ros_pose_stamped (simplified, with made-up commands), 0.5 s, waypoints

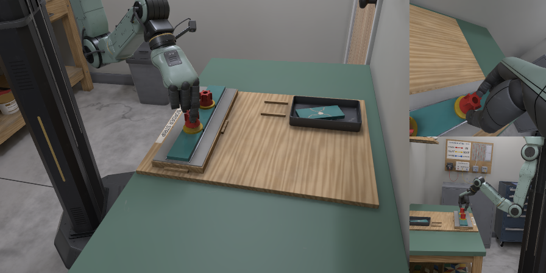R 351 -384 96, 0 0 -100, 29 -96 0, 16, tips 21 34 148, 20 83 151, 8 54 76, -14 52 67. Camera 327 -1161 555, 6 82 -57, 99 -13 -7
pose: {position: {x: 0.3511, y: -0.3840, z: 0.0960}, orientation: {x: 0.989, y: 0.147, z: 0.001, w: 0.001}}
gripper: {position: 0.0158}
thumb: {thumb_x: 0.0209, thumb_y: 0.0339, thumb_z: 0.1482}
index: {index_x: 0.0200, index_y: 0.0835, index_z: 0.1511}
middle: {middle_x: 0.0085, middle_y: 0.0541, middle_z: 0.0758}
ring: {ring_x: -0.0135, ring_y: 0.0516, ring_z: 0.0675}

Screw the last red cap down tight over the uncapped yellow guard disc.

pose: {position: {x: 0.3252, y: -0.3558, z: 0.0959}, orientation: {x: 0.980, y: 0.199, z: 0.000, w: -0.001}}
gripper: {position: 0.0247}
thumb: {thumb_x: 0.0198, thumb_y: 0.0260, thumb_z: 0.1482}
index: {index_x: 0.0190, index_y: 0.0879, index_z: 0.1490}
middle: {middle_x: 0.0080, middle_y: 0.0521, middle_z: 0.0876}
ring: {ring_x: -0.0135, ring_y: 0.0484, ring_z: 0.0787}
